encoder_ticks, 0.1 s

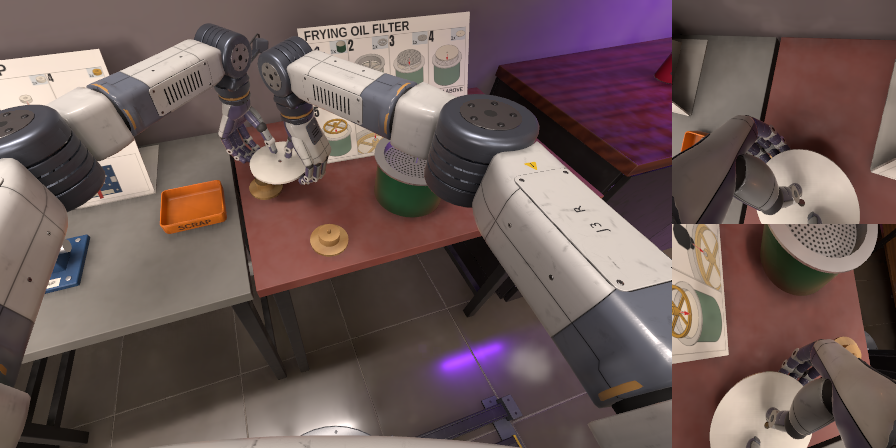R joints 88 -9 -90 41 84 -91 166, 657 81 82, 28 47 -84, -34 -77 -54, 38, tips 15 20 124, 21 73 125, 4 73 125, -12 74 122, -28 75 109. L joints 86 22 -86 51 81 -87 94, 697 163 83, -20 -51 -84, -40 -74 54, 38, tips 15 -20 125, 21 -73 125, 4 -74 126, -12 -74 122, -28 -75 109. Torso joints 606. Base. Head 0 51. Camera 126 0 531, 62 0 -78, 0 -100 0
3045,1949,1021,2513,3008,1008,3935,38,15,20,124,21,73,125,4,73,125,-12,74,122,-28,75,109,3027,2294,1071,2632,2971,1059,3114,38,15,-20,125,21,-73,125,4,-74,126,-12,-74,122,-28,-75,109,606,0,0,2048,2049,2634

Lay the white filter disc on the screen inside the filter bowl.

3045,1949,1020,2513,3008,1008,3935,38,15,20,124,21,73,125,4,73,125,-12,74,121,-28,76,109,3027,2294,1071,2633,2971,1060,3115,38,15,-20,125,21,-74,125,4,-74,125,-12,-74,122,-28,-76,109,606,0,0,2033,2048,2634
